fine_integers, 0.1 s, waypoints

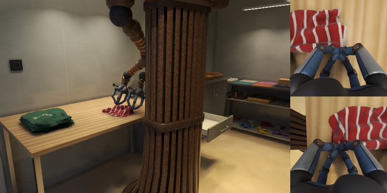R 436 -34 845, -10 45 -89, 82 -47 -32, 9, tips 0 -17 175, 12 -2 172, 0 12 172, -13 -1 172. L 640 8 846, -9 45 -89, 56 76 33, 1, tips 0 12 173, 10 2 171, 1 -9 171, -10 -1 171. Base. Camera -989 799 1319, 81 -54 -22, -56 -83 0
43623,-3417,84537,-23565,-12781,-1819,915,0,-1665,17462,1188,-228,17195,-45,1210,17186,-1256,-127,17156,64016,784,84592,-8144,-27323,-6142,138,0,1235,17298,965,163,17092,69,-863,17073,-1012,-57,17125,0,0,0

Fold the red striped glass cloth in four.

43852,-4762,83796,-23257,-12635,-2010,0,0,552,15911,-1608,7,14971,-48,-1645,15060,1633,6,15036,64255,-492,83809,-8090,-27085,-6438,0,0,-654,15915,-1624,38,15036,-36,1687,15063,1709,6,15049,-19,-63,-1
